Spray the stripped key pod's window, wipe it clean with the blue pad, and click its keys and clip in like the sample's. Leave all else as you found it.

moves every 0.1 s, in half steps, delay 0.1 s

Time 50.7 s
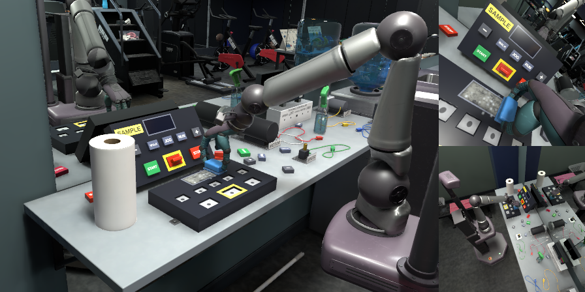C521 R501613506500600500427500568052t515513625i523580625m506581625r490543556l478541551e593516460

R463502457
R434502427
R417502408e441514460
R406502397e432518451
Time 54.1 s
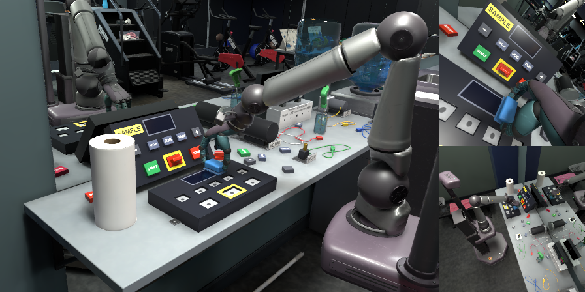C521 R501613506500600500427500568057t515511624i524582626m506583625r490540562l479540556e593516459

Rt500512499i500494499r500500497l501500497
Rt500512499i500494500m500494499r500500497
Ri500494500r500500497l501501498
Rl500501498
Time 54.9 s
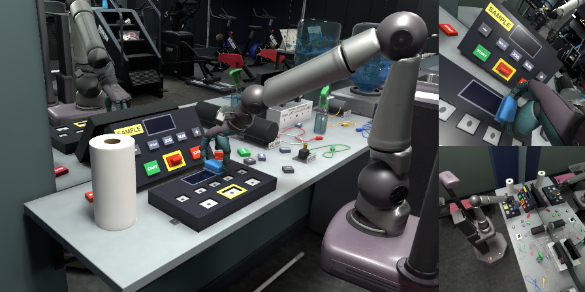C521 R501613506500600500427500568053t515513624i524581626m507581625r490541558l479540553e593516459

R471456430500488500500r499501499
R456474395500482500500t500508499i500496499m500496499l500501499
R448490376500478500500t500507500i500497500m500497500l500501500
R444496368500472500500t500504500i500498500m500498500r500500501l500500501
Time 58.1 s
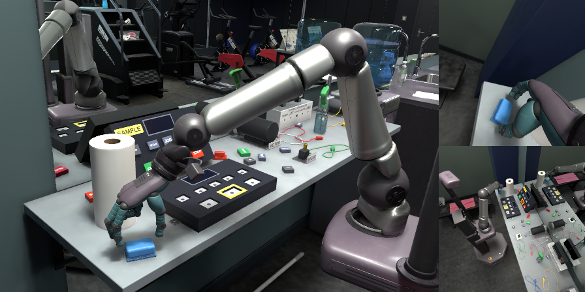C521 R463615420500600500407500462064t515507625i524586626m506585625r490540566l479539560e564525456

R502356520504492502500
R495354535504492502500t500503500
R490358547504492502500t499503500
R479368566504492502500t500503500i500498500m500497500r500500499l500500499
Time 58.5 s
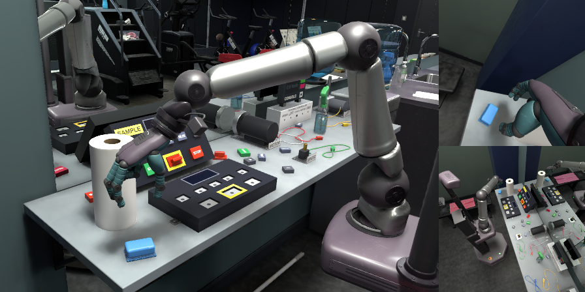C521 R462593422499600502409500459058t516509625i524583626m506583626r490540566l479539560e570522458

R470378581506490504500t500501500i500499500m500499500r500499500
R457396598506490504500t500503500i500498500m500498500r500500499
R448412608506490504500t500500499i500501500m500501500r500500501
R437434615506488504500
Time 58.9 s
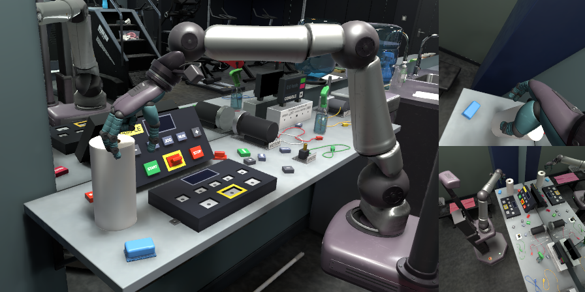C521 R457573434497600505411500454054t515512625i524581626m506581626r490540566l478539559e569522461

R429454620506488504500t500499500
R421482618506488504500
R415508615506488504500
R416542605506488506500
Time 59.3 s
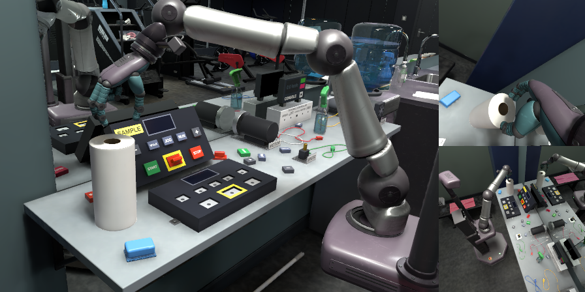C521 R448565450496600507414500449055t515512624i524582626m506582626r490540567l478539559e558528467

R421572590506488506500
R433600573506490506500
R444620556504490504500
R459634539504492504500
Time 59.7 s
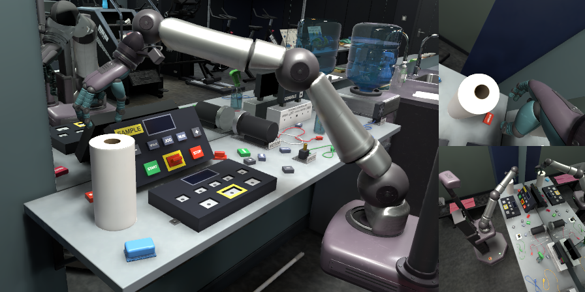C521 R432574468493599511418500443055t515512625i524582626m506582626r490540567l478539559e544540474

R470640528504492504500e475530516
R479634520504494504500
R487620515
R493592511502496502500
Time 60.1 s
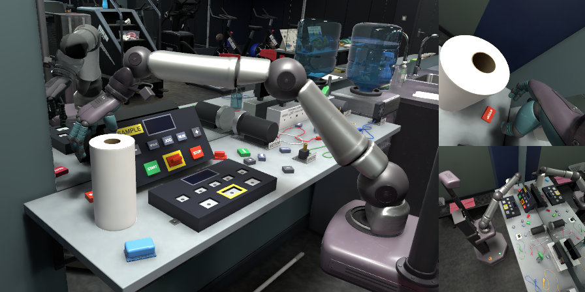C521 R426596474490599513421500439055t515512625i524582626m506582626r490540567l478539559e539545478

R498566506
R500542504
R502526502
R502514500
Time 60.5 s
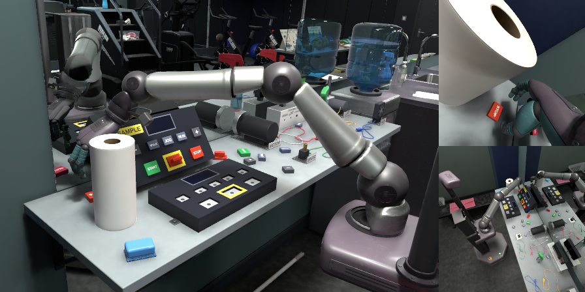C521 R425609475490599513422500438055t515512625i524582626m506582626r490540567l478539559e537548479

R502506500
hold
hold
hold
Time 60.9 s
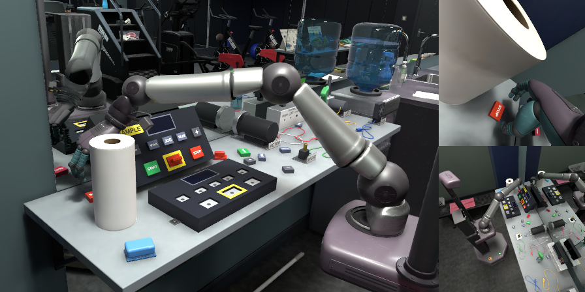C521 R425611475490599513422500438055t515512625i524582626m506582626r490540567l478539559e537548479

R500526500
R496554498
R496570498
R498566498t500505500i500495500m500495500
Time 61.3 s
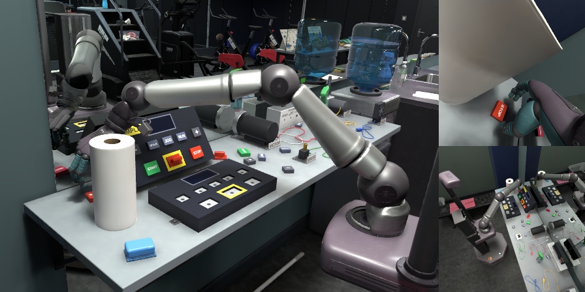C521 R424616475490599513422500438055t515512625i524582626m506582626r490540567l478539559e536549480

R500546500500498502500
R502532500t500505500i500495500m500495500
Rt500504500i500494500m500494500
Rt500504500i500494500m500495500
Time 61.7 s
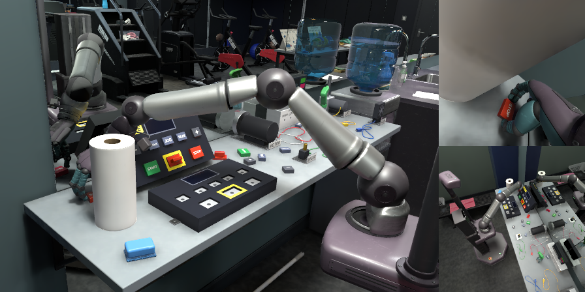C521 R424624475489599513422500437045t515517625i524577626m506576626r490540567l478539559e534552481

Rt500504500i500494500m500494500
Rt500502499i500498499m500499499r500500499
Rt500508499i500497499m500497499r500500498
Rt501514497i499495499m500495498r500500497l501500497
Rt501516497i499493499m500493498r500500497
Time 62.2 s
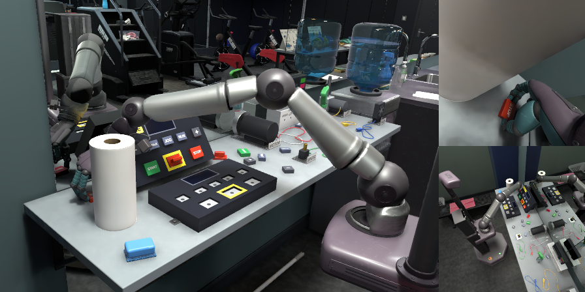C521 R423625475489598513422500437040t515518624i524573625m506573625r490540565l478539559e534552481

Ri499492499m499492498r500500497
Rr500500497l501500498
Rr500500497l500500498
R504482502m500492498r500500497l500500498
R504452502r500500497l500500498
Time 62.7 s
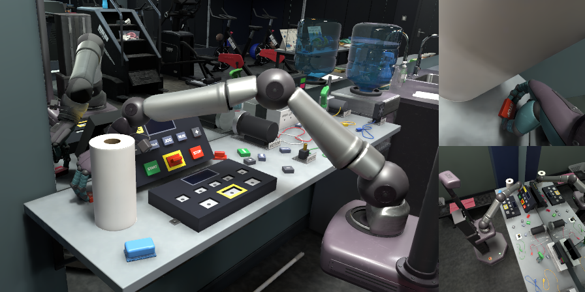C521 R423625475489598513422500437039t515519624i524573626m506573625r490540562l479539556e534552481

R512416503
R525388506r500501498l500501498
R543372511500498500500
R558364518
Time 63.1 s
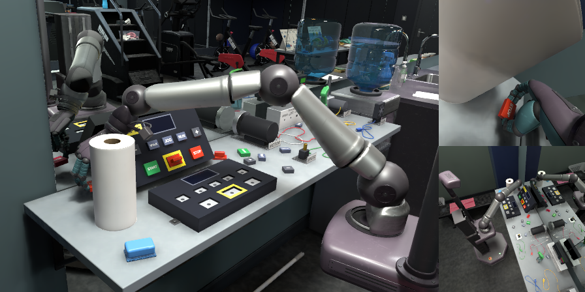C521 R425615475489598513422500437039t515519624i524573626m506573625r491540558l479540553e537548480

R574370522500496500500r499501499l500501499
R590382529500496500500
R607412536500494500500
R625450539500492500500r500501499l500501499
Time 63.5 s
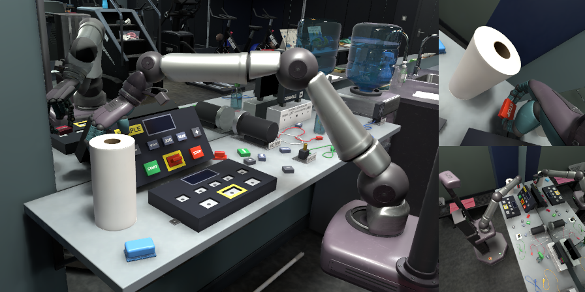C521 R433596478488598513423500436039t515519624i524573626m506573625r490541557l478541552e548538481

R637492538500492498500
R643526531500492498500
R644544523500492498500e605448486
R646550515500492498500
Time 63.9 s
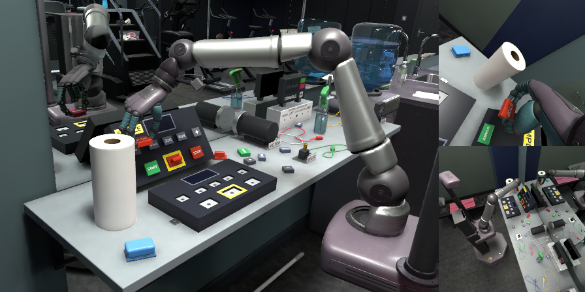C521 R455589485488598513426500433039t515519624i524573626m506573625r490542556l478542551e566526482

R647546511500492500500
R649540509500492500500
R651534506
R653530506500494498500
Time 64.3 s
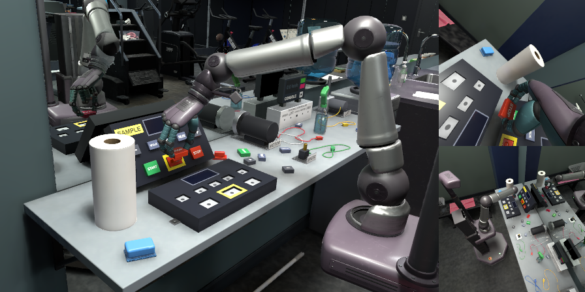C521 R479597487487598513429500429039t515519624i524573626m506573625r490542556l478542551e583519478

R653528510
R652528514500496498500
R650530517
R646532519500496498500
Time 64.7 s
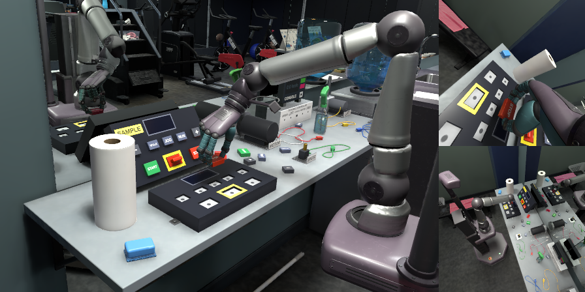C521 R503602488487598512431500428039t515519624i524573626m506573625r490542556l478542551e598516468

R626536518
R591540515
R557540510
R529534506
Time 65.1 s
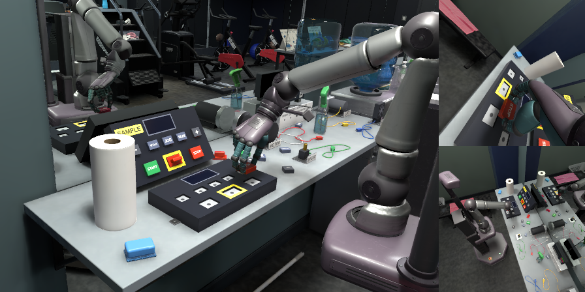C521 R524608491487598512432500427039t515519624i524573626m506573625r490542556l478542551e606516458

R512522503
hold
hold
hold
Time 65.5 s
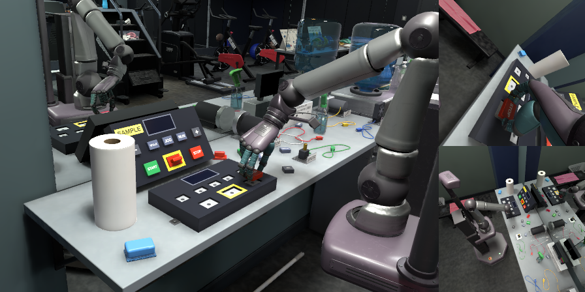C521 R527612492487598512432500426039t515519624i524573626m506573625r490542556l478542551e606516458

hold
R500506500500498500500
R500514498
R500518498
R502518500
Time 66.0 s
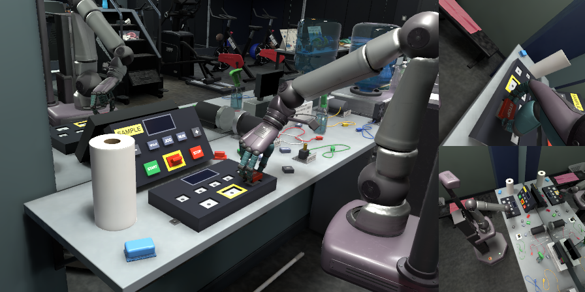C521 R527614492488598512433501426039t515519624i524573626m506573625r490542556l478542551e605516459

R502512500
hold
R500500502500500502500
hold
